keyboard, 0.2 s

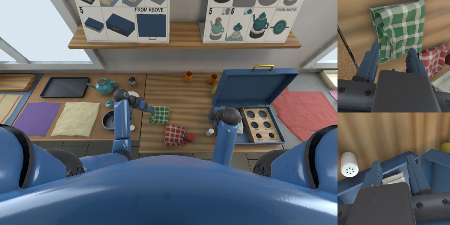R 260 666 312, 0 91 42, 0 -42 91, 44. L -133 712 380, 50 86 8, 82 -44 -37, 47. Base. Head 0 63. Camera 798, 0 89 45, 100 0 0

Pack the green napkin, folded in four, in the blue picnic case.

L> d3 r2 i4 e5 j3
